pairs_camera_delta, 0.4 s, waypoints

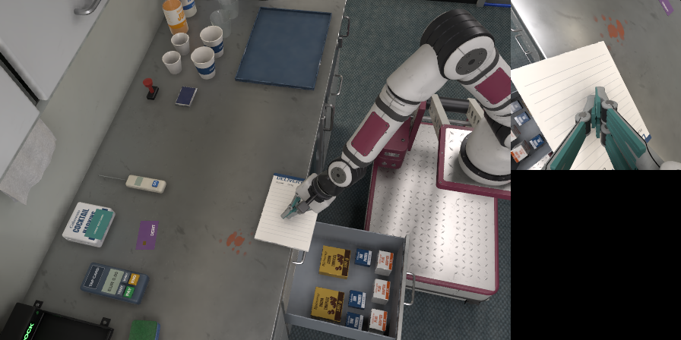R 95 116 1200, -47 47 74, -67 -74 5, 0. Camera 2047, -10 -51 -86

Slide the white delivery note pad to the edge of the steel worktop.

position x=+20 y=-7 z=-20 rotation rx=+4.9 ry=-4.7 rz=+1.6 grip=+15
